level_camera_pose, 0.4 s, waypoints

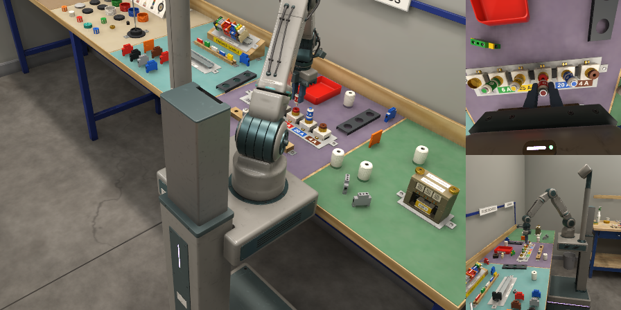R 251 868 1438, 0 100 0, 65 0 -76, 20. Base. Camera 968, 2 62 79, 100 -3 0
R563717609500600500565500424020 B500500500

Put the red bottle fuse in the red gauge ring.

R563719609500600500565500424000
